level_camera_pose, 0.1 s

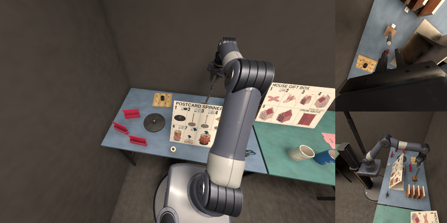R 291 477 596, 1 100 0, 63 0 -77, 24. Base. Head 10 53. Camera 772, 0 80 60, 100 0 0
R573619399501600500563500423024 B500500500 E500500

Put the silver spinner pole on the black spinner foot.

R576622401501600501561500421040
